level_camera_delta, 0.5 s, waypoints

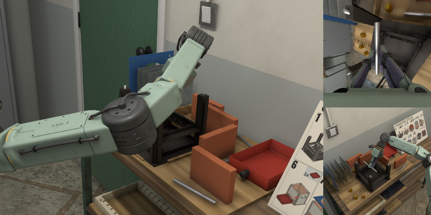R 25 428 1103, -32 83 46, 65 54 -53, 11. Base. Camera 600, 1 39 92, 100 -4 0

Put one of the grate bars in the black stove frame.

R466531527497518516489
